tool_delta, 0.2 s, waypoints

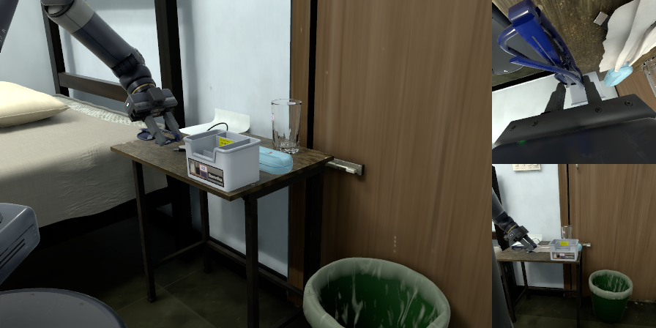R -182 276 975, 49 71 -51, 72 0 69, 37. Camera 857, -1 33 94, 100 2 0

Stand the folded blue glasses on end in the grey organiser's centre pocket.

R487504537500500500496
